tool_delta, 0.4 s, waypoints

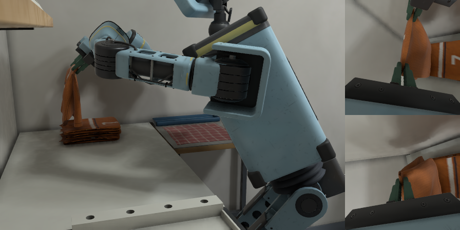R -411 155 1575, -73 68 -2, 67 72 19, 8. L -366 154 1425, -73 60 33, 67 72 19, 8. Base. Camera 1251, 0 23 97, 100 1 0

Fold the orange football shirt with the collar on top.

R477467480492500498499 L485467473494500496501 B500500500
